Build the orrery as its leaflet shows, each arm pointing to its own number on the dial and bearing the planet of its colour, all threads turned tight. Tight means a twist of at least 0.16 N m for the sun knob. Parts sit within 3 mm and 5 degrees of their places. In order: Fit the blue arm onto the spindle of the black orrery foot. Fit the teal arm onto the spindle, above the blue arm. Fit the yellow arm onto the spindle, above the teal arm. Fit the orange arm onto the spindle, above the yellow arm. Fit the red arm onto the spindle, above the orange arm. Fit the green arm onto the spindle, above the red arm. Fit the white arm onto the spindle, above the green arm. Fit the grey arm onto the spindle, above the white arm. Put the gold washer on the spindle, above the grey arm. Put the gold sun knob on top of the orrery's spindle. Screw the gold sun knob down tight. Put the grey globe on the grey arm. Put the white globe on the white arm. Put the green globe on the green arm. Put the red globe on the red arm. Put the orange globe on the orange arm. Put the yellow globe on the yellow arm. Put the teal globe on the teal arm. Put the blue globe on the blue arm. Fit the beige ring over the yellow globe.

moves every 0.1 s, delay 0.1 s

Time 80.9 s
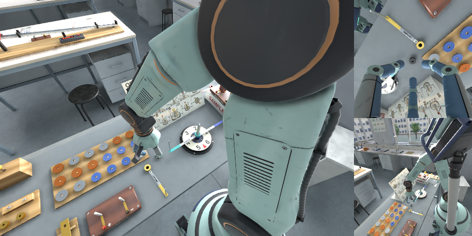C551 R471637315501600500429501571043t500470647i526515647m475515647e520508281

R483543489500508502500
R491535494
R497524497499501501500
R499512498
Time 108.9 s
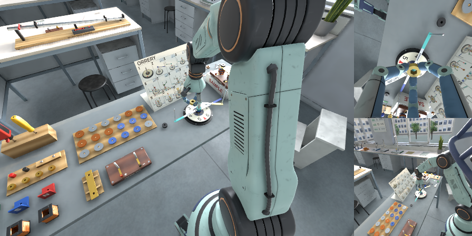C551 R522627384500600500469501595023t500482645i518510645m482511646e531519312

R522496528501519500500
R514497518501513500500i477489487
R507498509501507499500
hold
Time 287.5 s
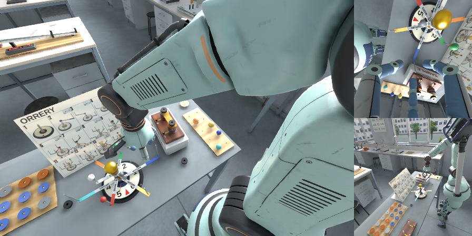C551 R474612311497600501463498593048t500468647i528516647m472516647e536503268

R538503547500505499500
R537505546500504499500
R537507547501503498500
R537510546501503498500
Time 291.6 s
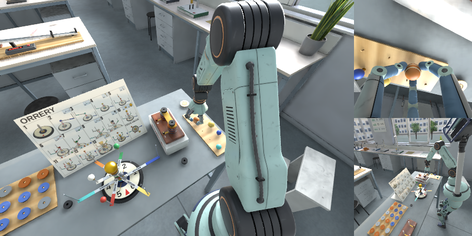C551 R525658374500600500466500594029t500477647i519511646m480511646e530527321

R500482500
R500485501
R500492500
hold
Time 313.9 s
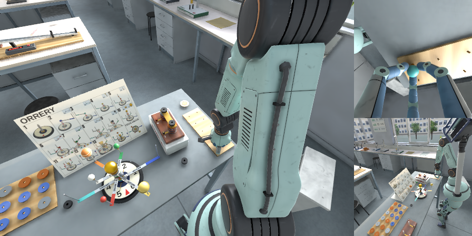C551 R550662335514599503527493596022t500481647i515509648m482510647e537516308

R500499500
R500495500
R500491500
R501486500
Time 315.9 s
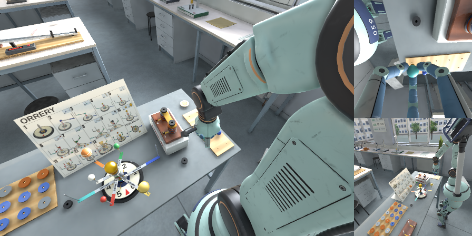C551 R526627325513599505504494600021t500481646i516508647m483510646e536503266

R449482479498483501500
R447484480498482501500
R446486479498483500500
R445488478498484500500
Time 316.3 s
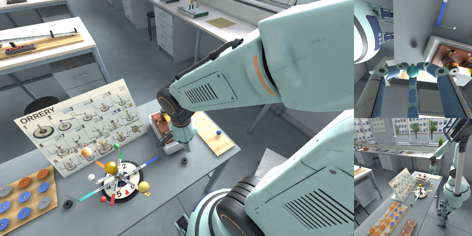C551 R503619316511599507478496597021t500481646i516508647m483510646e542502261

R446489478498485501500m503497499
R446491479499486501500
R446492479499487501500
R444493478499489501500
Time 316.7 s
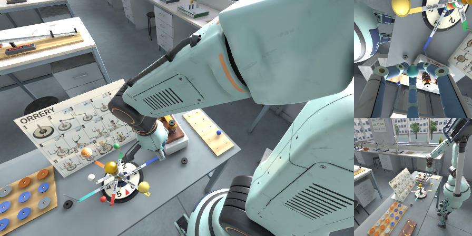C551 R480614307511599509457497590022t500481646i515509647m482509647e538503267

R445494478499491501500
R445496478499492502500
R445497478500493502500
R444498478500494501500m505498498
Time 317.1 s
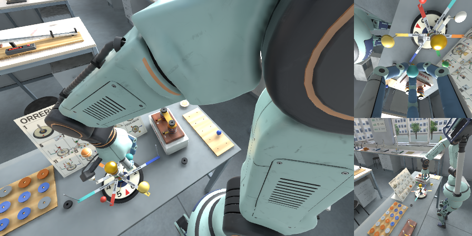C551 R453611296508599510444496583022t500481646i515509647m482509647e522506272

R444500477500495501500
R444503477501496502500
R445505478501497502500
R445507478
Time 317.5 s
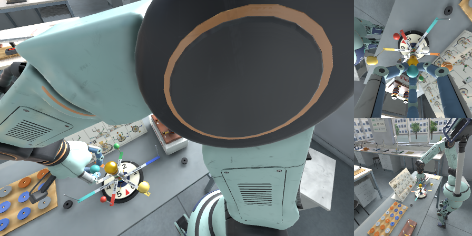C551 R429612286507599512439495579022t500481646i515509647m482510647e503512272

R447511479500499502500
R451517480
R459521483501500502500
R472522489
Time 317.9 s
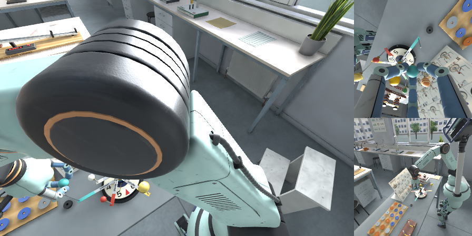C551 R409618278506599512439494579022t500481646i515509647m482510647e485522269

R486520494
R495512498
R498504500
hold
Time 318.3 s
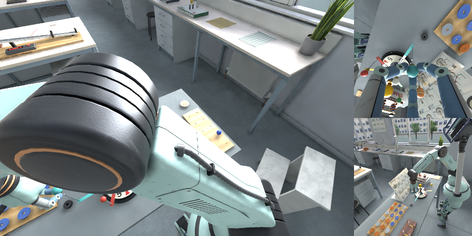C551 R405624276505599513439493579022t500481646i515509647m482510647e481525269

hold
R500504498501500499500i497497498
R500507497502500499500
R500507497502500499500
R501506497502500499500
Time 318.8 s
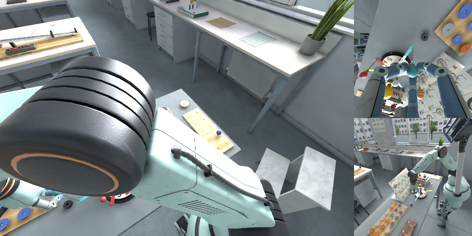C551 R405625276506599514439492579022t500481646i516508647m483510647e480526268

R500505498
R500504500
R500503501
R500503500
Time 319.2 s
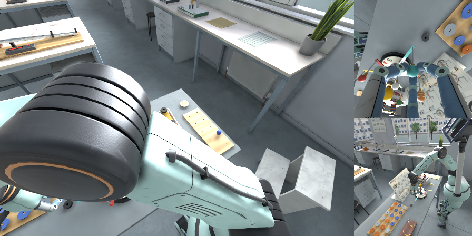C551 R405628275507599516439492579022t500481646i516508647m483510647e479527267

hold
R500501500
hold
hold
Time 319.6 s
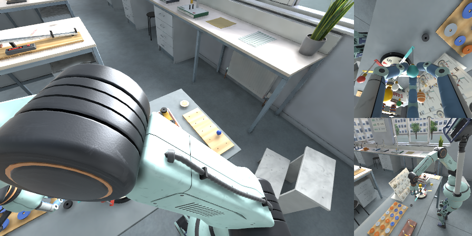C551 R405628275507599516439492579022t500481646i516508647m483510647e479527267

hold
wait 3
R500502500499500500500
R500503500498500501500i497499499m503498499
R500502500t500501500i499499500m501499500
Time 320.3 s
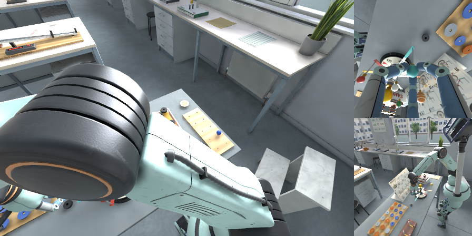C551 R405629275507599515439492579022t500481646i516508647m483510647e478527268

R500501500499500501500t500499500i501500500m499501500
Rt500497500i503501500m497502500
Rt500495500i505502500m496503500
Rt500493500i507505500m495503500
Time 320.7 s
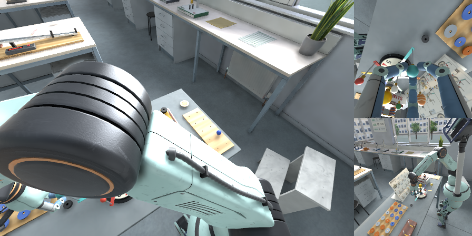C551 R405629275505599514439493579026t500479647i518509647m481511647e479527268

Rt500495500i505504500
Rt500498500
R500498500
R500489500
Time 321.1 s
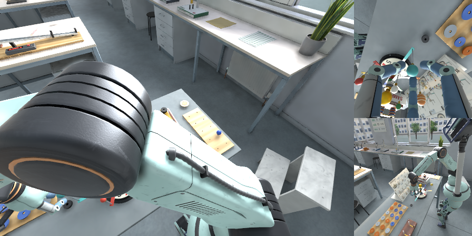C551 R405629275505599514439493579037t500473647i523513647m477513647e479527268

R502478500
R510469505
R520465511
R533472518499501499500
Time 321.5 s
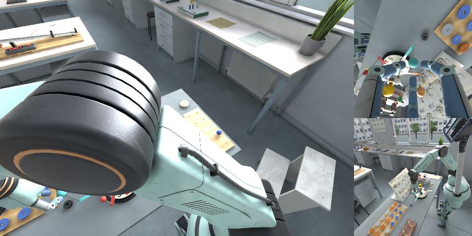C551 R408619276505599514439492579037t500474647i523513647m477514647e487521269

R545481525499502499500
R551491528499502499500
R552497528499503499500
R552502528499504499500
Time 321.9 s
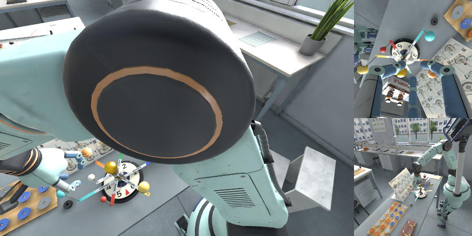C551 R427612287506599512441494580037t500474647i523513647m477514647e504511272

R552505529499505499500
R552507529500506499500
R552509528500507499500
R551510528500507499500
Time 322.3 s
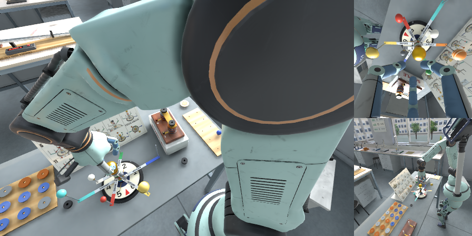C551 R450614299506599510447495585037t500474647i523513647m477514647e520506274

R551511528500508499500
R551512528500510499500
R550513527500511499500
R550514527500512500500
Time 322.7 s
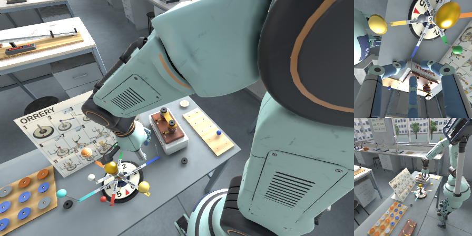C551 R469618310508599508458496590037t500474647i523513647m477514647e528505273

R551515528501513500500
R550515528501513499500
R550516528501513499500
R549517527501514499500
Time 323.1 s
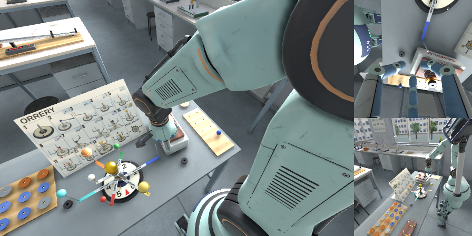C551 R492625322508599506476496597037t500474647i523513647m477514647e532504272

R549518527501514499500
R549518528501514499500
R549518528501514499500
R549519528501513499500
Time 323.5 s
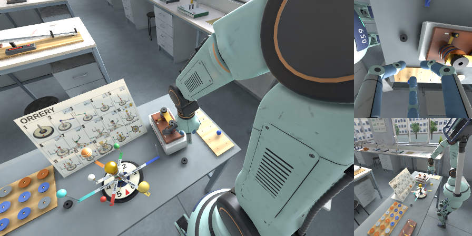C551 R516633335510599504499496600037t500474647i523513647m477514647e531505280

R549520527502512499500
R549521528502512499500
R548521528501511499500
R545522525500509499500
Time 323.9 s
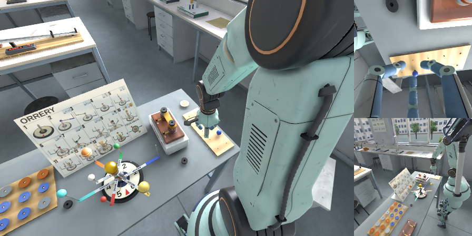C551 R535641346510599504516495599037t500474647i523513647m477514647e533509291

R540521522501507499500
R529518517501505499500
R518515511
R508508506501501499500
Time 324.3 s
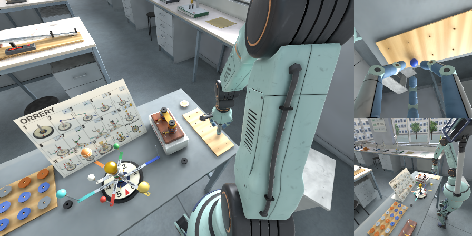C551 R553650355511599502527495596037t500474647i523513647m477514647e539516307

hold
hold
R500500500500500499500
hold
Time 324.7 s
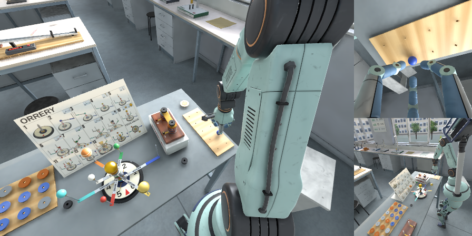C551 R554652356511599503528494596037t500474647i523513647m477514647e539516308

hold
R500507500
R500515499
R499518499
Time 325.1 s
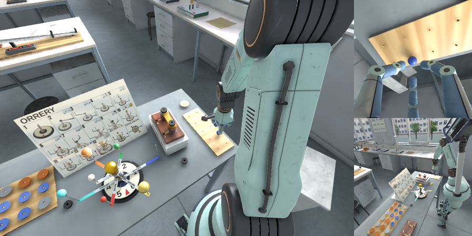C551 R554654356512599503528494596037t500474647i523513647m477514647e539517310

R499518500
R500515500
R500511500
hold
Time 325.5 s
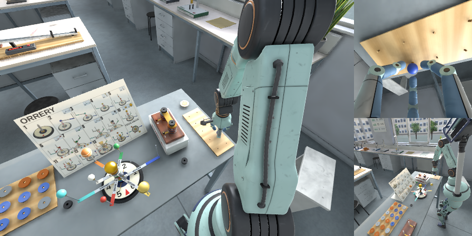C551 R554660356512599503528494596037t500474647i523513647m477514647e540521314

hold
R500500500
Rt500505500i495497500m505497500
hold
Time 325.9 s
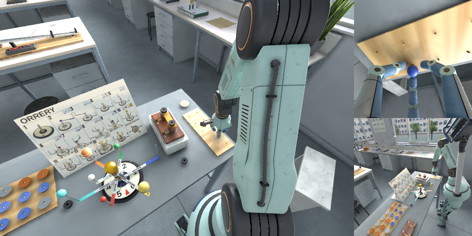C551 R554662356512599503528494596037t500474647i523513647m477514647e540521316

Rt500505500i495497500m505497500
Rt500505500i494497500m505497500
Rt500505500i495497500m505497500
Rt500505500i494497500m505497500
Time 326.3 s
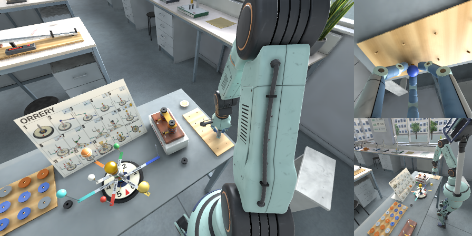C551 R554662356512599503528494596023t500480647i517510647m483510647e540521316

Rt500502499i497498498m503498498
Rt500503498i494497497m505497497
hold
Ri495497498
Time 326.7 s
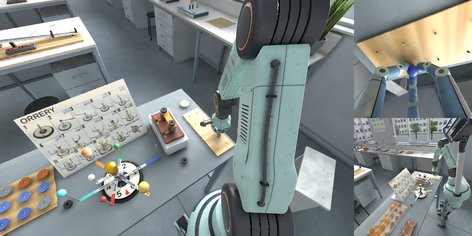C551 R554662356512599503528494596021t500481647i515509647m484509647e540521316

R500498500
R500493500
R500488500
R500483500
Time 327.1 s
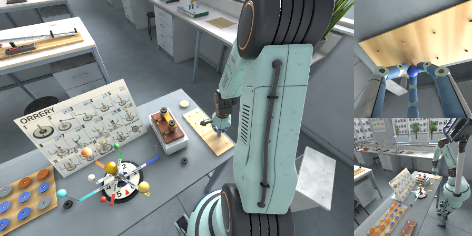C551 R554660356512599503528494596021t500481647i515509647m484509647e540520314

R500481500
R500483500
R500489500
hold
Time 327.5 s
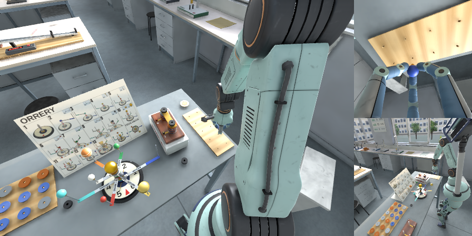C551 R554652356512599503528494596021t500481647i515509647m484509647e539516308

hold
hold
R496491498
R490481495500501500500
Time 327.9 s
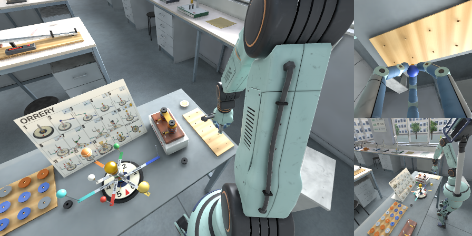C551 R554651356512599503528494596021t500481647i515509647m484509647e539516307

R479475490
R468474485500502500500
R460475481500502501500
R456477479
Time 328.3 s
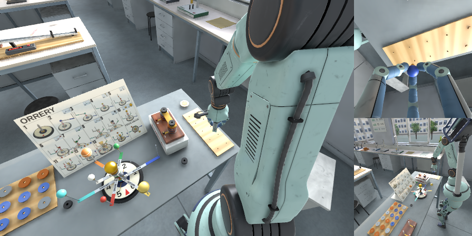C551 R543640351512599503530493595021t500481647i515509647m484509647e535510297

R454479478500501501500
R452481478
R451483477500499501500
R451484477
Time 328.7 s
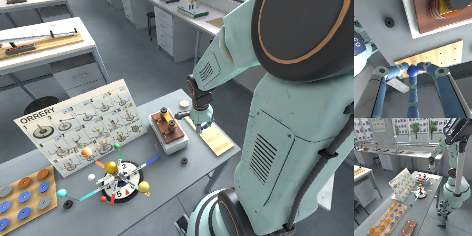C551 R522631341512599504530493595021t500481647i515509647m484509647e532506283

R450486477
R450487477499499501500
R450488477499498502500
R450490477
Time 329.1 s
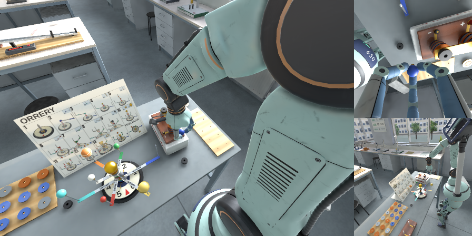C551 R501625331512599504528492596021t500481647i515509647m484509647e531505275

R453494479500499501500
R457497481
R469501486
R480505491
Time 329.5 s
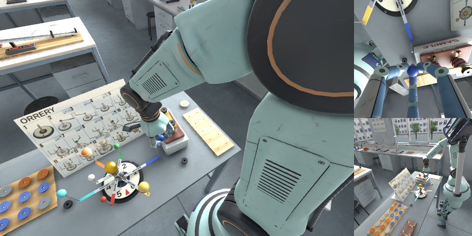C551 R482622322511599505527492596021t500481647i515509647m484509647e528505276

R491505496
hold
hold
R500500500500500501500
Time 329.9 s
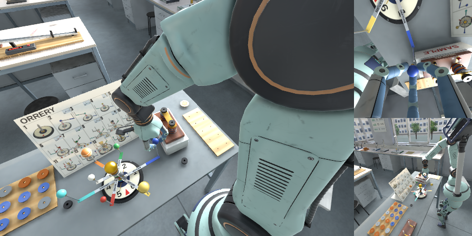C551 R478624320511599505527493596021t500481647i515509647m484509647e525506277

hold
hold
R498503501
R497506502
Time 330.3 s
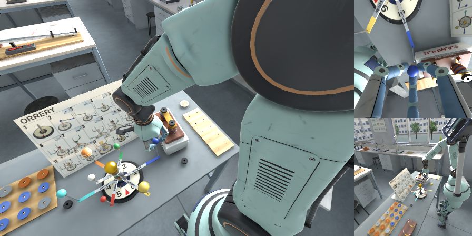C551 R478624321510599505527493596021t500481647i515509647m484509647e525506277

R497506502
R498505501
R500505500
R500504500
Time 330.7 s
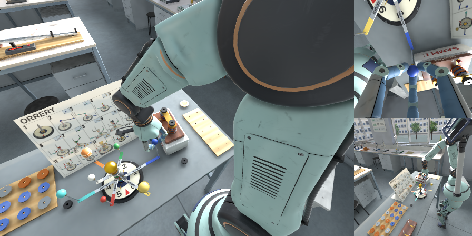C551 R477627321510599505527493596021t500481647i515509647m484509647e523506279

R500504501
R500503500
R500502500
Rt500503499i498498498m502497499
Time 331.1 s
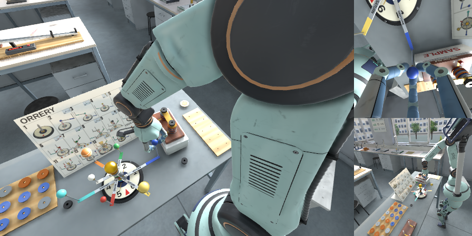C551 R477628321510599505527493596016t500482646i513507646m486508646e522507279

Rt500503499
Ri498499499m502499499
R500499500
R500497500498500499500
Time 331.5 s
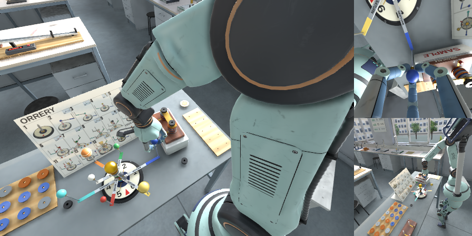C551 R477628321510599505527493596012t500485645i511506645m487507645e522507279

R500494500496500498500
R499496501495500496500
R499498501493500494500
R500499501492500494500
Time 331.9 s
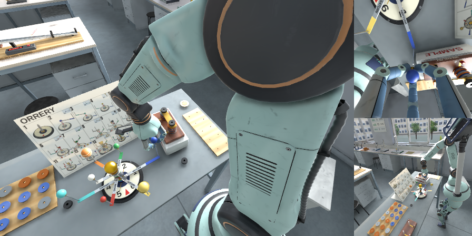C551 R477626321514599499527497596011t500485645i511506645m488507645e521507281

R500499501492501494500
R500500501492500494500
R499500501493500494500
R499499501493500494500
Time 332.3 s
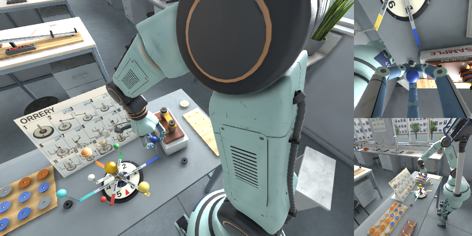C551 R477626321523596487527507596011t500485645i511506645m488507645e515510286

R499499501492500494500
R500500501492500494500
R500500501492500494500
R500499501492500494500
